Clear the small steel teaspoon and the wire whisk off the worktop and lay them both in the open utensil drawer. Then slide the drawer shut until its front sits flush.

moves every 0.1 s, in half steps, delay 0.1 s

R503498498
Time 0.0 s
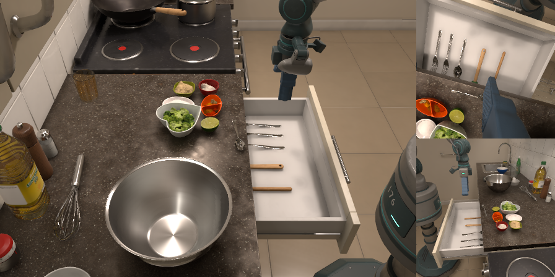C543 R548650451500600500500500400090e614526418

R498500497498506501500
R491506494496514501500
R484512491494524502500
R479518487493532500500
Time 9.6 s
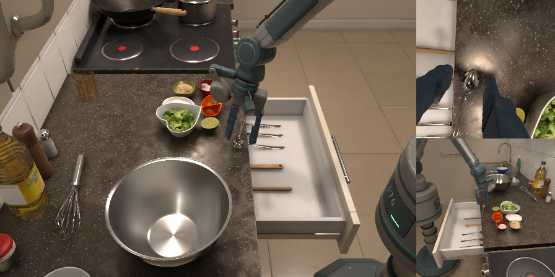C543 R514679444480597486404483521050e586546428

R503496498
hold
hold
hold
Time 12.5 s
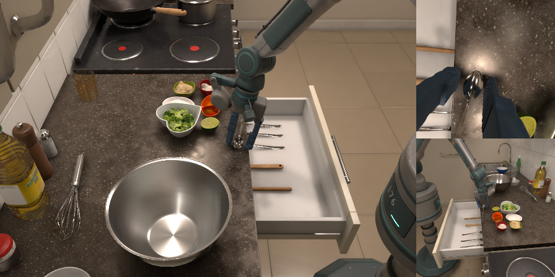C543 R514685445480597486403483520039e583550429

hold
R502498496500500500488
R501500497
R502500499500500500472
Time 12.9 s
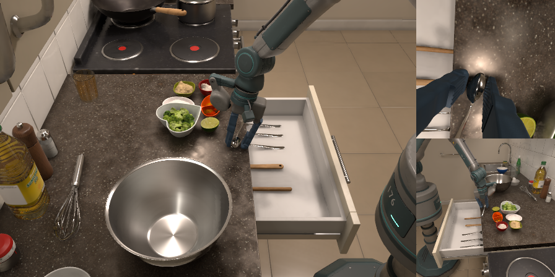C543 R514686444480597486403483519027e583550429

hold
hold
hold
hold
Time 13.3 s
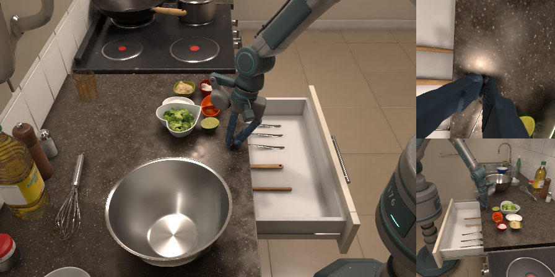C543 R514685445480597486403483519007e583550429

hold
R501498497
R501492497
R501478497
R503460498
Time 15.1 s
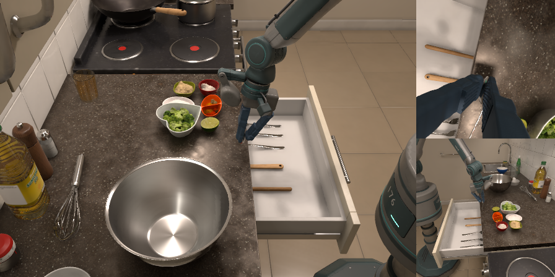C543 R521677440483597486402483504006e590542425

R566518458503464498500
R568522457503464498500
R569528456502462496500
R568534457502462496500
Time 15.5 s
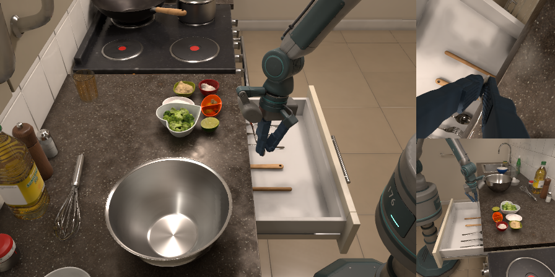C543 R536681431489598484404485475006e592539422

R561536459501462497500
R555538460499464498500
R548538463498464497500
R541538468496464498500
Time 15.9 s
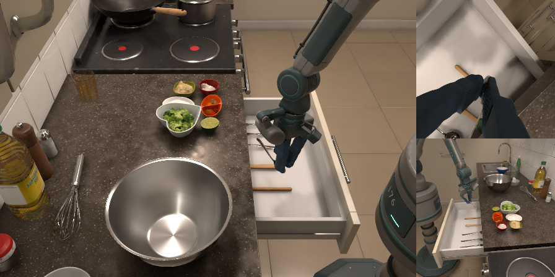C543 R548689422495598483414487450006e590540420

R535536469497464499500
R533536473497464499500
R527536475497462499500
R523538477497462499500
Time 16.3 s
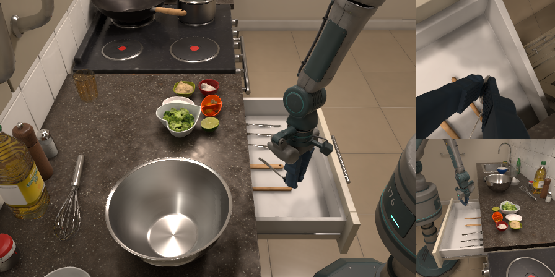C543 R555698416501598481430487430006e585545420

R520538479497464499500
R520536479496464501500
R520538479496464501500
R518540481497466499500
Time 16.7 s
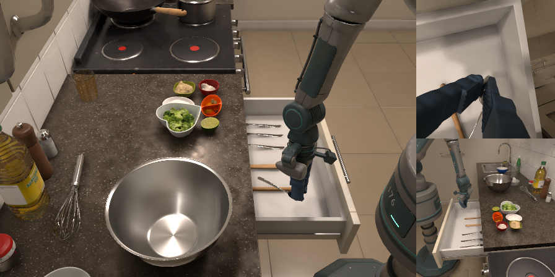C543 R559706411507598479451485414006e578551419

R513542484497472499500
R511542488497480499500
R508540494498488501500
R505536497
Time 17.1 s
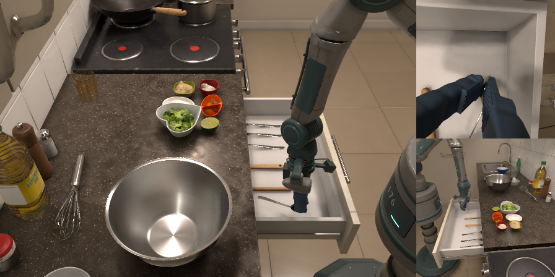C543 R562715408512597479469483406006e571559418

R503522498
hold
hold
hold
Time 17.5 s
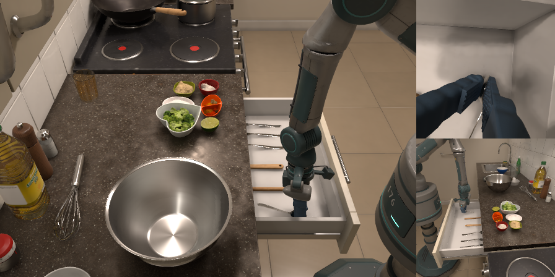C543 R562720408512597479471483406006e568564419

R502498499500500500534
hold
hold
hold
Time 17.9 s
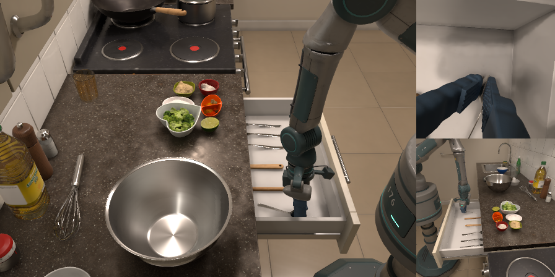C543 R562720408512597479472483406014e568564419

hold
hold
R502494499
R499472498
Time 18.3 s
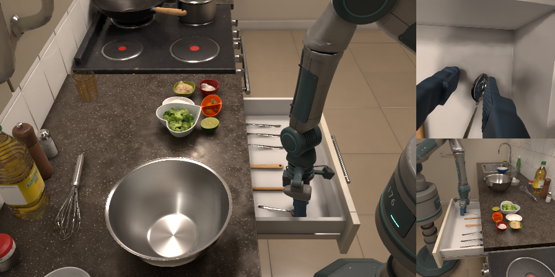C543 R562720408512597479471483406040e568564419

R493448500499504503500
R475426502499514506500
R456418503496526508500
R438414505494532509500
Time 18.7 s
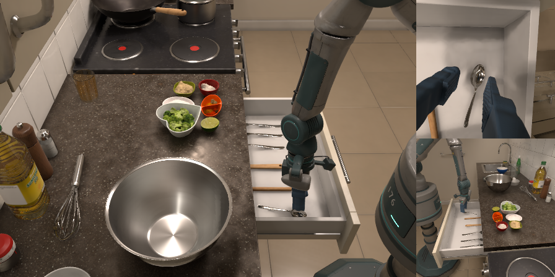C543 R560711408509597478468482407040e574556418

R432416507493536512500
R431416508492536513500
R431416508492536513500
R426416509492538513500
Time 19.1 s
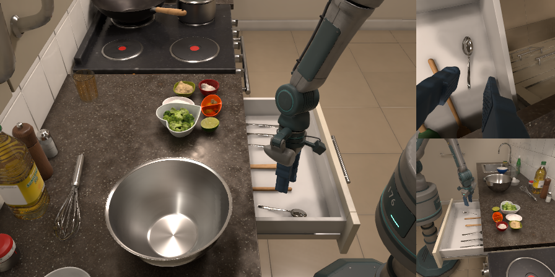C543 R545692410493596472446473420040e585544418

R421418507494538513500
R412424509494534513500
R405432509494532513500
R399444510494530513500
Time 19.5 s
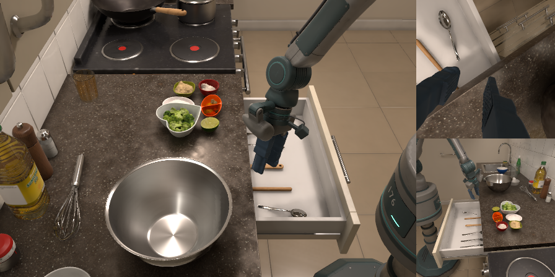C543 R527676412478594472430465438040e593537416

R394450511494528513500
R391460513494524513500
R389468514496520512500
R386480514498518511500
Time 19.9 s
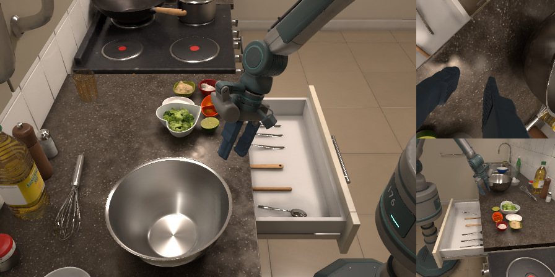C543 R505666415466590474423457453040e591539415

R385486512498516511497
R387494511498512511500
R387496511498512511485
R385498512498512511500
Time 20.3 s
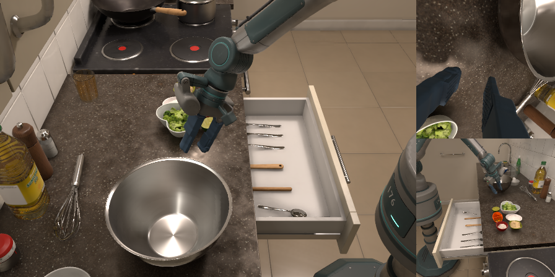C543 R481664418458588476421452462031e582547416

R385498512499512513488
R386502509500512514500
R385504505498514516486
R385508500497514517500
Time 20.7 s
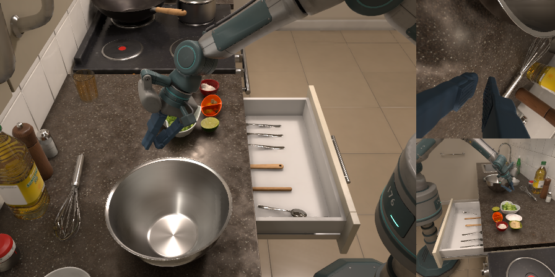C543 R460664420451584479422446469014e571559417

R385512498498516518500
R387518494497516521500
R388522488496518522500
R391528482497520524500
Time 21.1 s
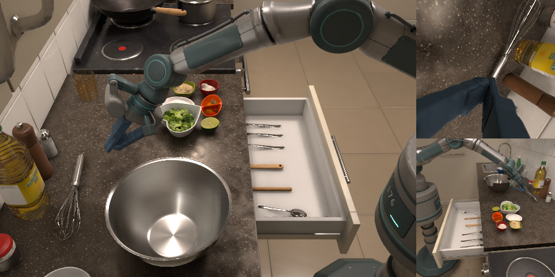C543 R433667420438577483426436480000e560577416

R396532478497520524500
R417530476497518524500
R442524481498514518500
R471510488499508513500
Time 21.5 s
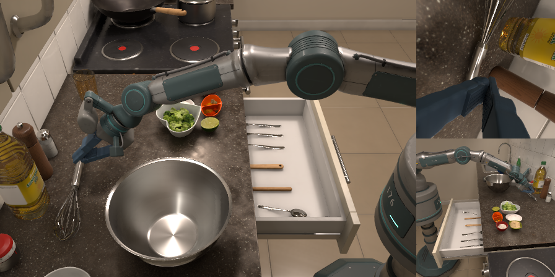C543 R413674417427567490433426491000e552600412

hold
hold
hold
hold
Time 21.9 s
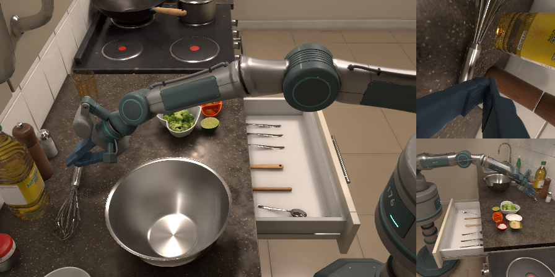C543 R410674416424564492436424493000e551606411

hold
R507498500
hold
hold
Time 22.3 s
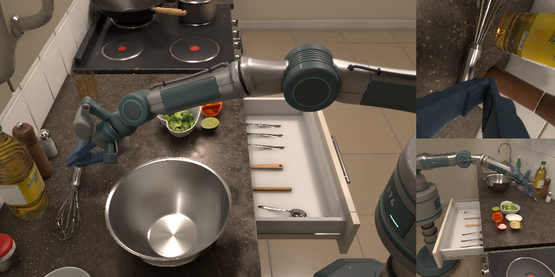C543 R410675416424564492436423493000e551606411

R507498500
hold
hold
R504498499
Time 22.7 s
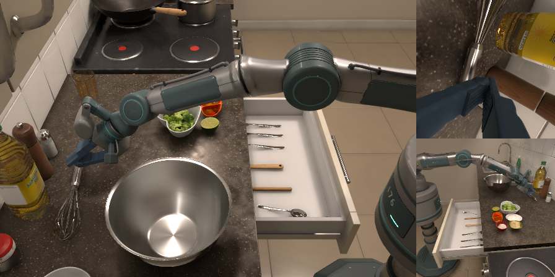C543 R411675416424564492436423493000e551606411

R504504499
R504508499
R504508499500498500500
R504508499
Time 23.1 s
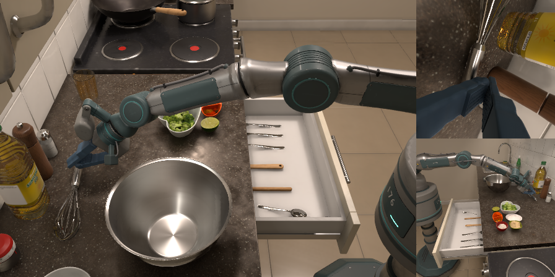C543 R410676416424564492436424493000e551607411

R504510502
R504510499
R504506499
R506508498
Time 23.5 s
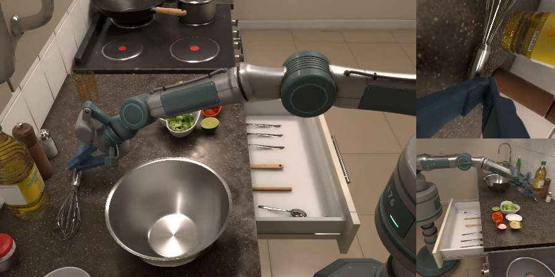C543 R410679416424565491436424492000e551611411

R506508498
R506510498
R506508498
R506508498
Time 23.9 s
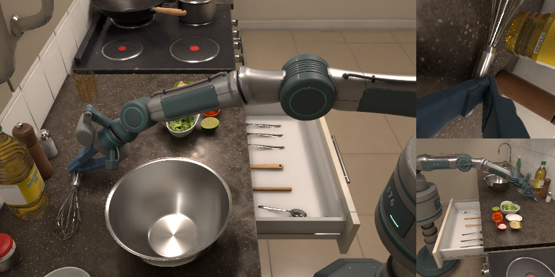C543 R410682416424565491436424492000e550613411

R506496498
hold
hold
hold
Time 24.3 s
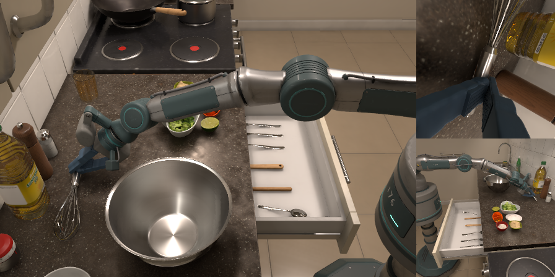C543 R410682416424565491436424492000e550613411

hold
hold
R507496500
R510500501
R513504501
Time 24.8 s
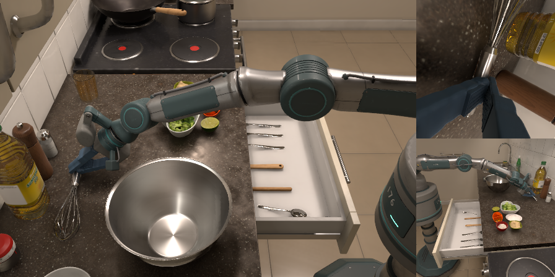C543 R410682416424565491436424492000e550613411

R516506502
R517510500
R520510501
R524508503501500497500
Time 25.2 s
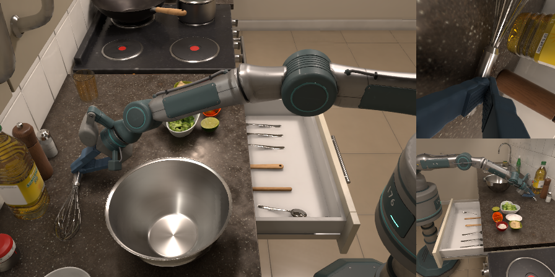C543 R411682416424564491436423493000e551610412

R530508509501502494500
R534508515502504489500
R542508523503508483500
R545506528501510480500
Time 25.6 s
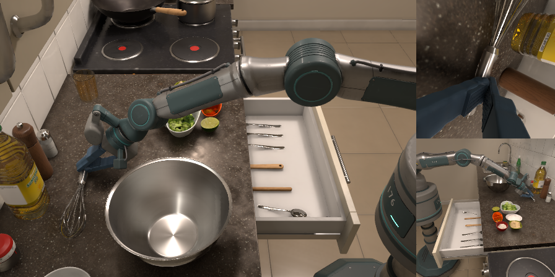C543 R415682418425566493435425494000e552603412

R548506528501510480500
R549506527502510482500
R549504527502510484500
R549502527502508484500
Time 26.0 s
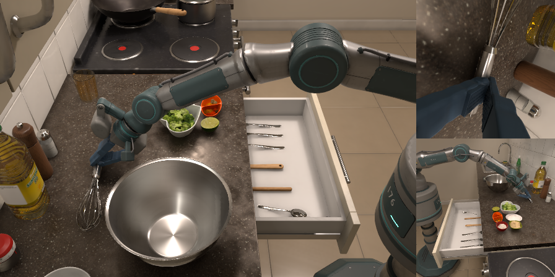C543 R424682424433575498425433498000e553596413

R548502525500508483500
R548500525500510483500
R546498525499510484500
R546498525500508486500
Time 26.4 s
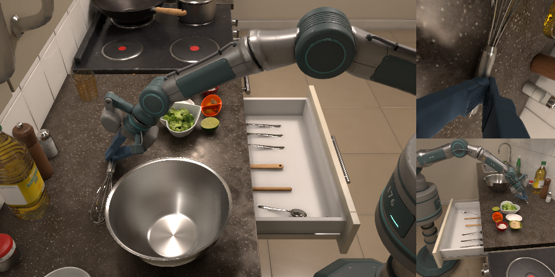C543 R433683429442581502419442503000e555589415

R546496525500508486500
R547498524499508484500
R544500523500508486500
R539502519498508487500
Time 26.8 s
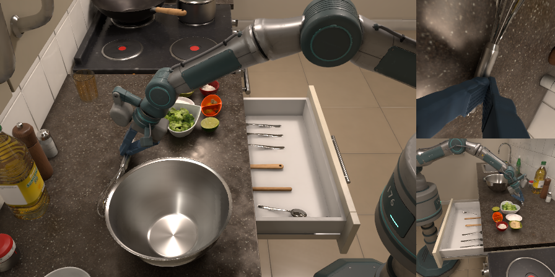C543 R442683434451587505413451508000e558583416

R526500509
R511500502
hold
hold
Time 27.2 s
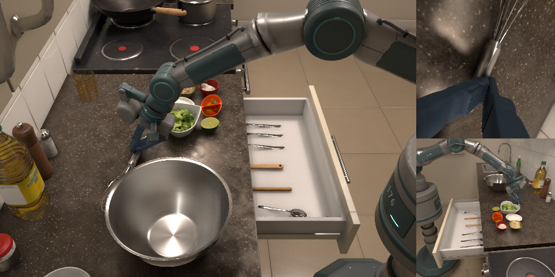C543 R447683437456590506411456512000e559581418

R499480491498500497508
R493462483494500494524
R490456471484500491500
R490468463478498486540
R491478465478498486523
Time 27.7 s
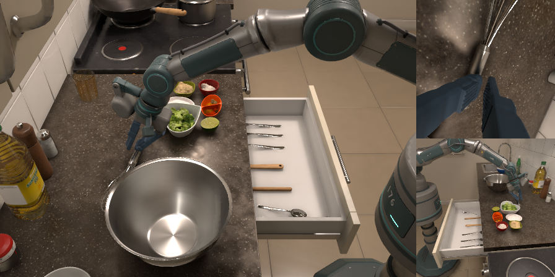C543 R446678434460591501409460514019e558582417

R494486473482498491500
R499490484
hold
R502496496500500500500
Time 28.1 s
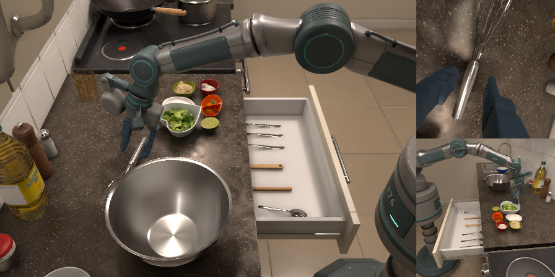C543 R444675429467594489407469518042e556589418

R503498498
hold
hold
R504502499
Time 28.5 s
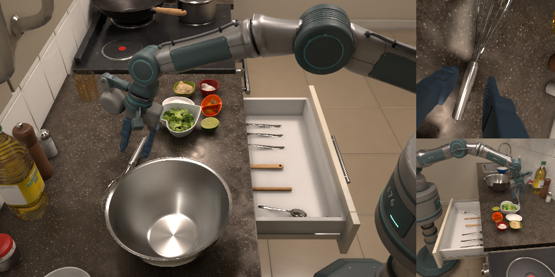C543 R444675429467594489407469518042e556589418

R504506499
R503510498
R503508498
R503510498
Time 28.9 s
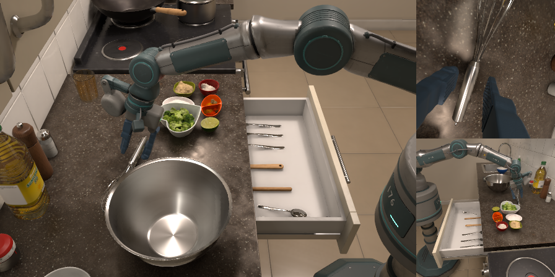C543 R444677429467594489407469518042e556590418

R503508498
R503508498
R503508498
R504510499
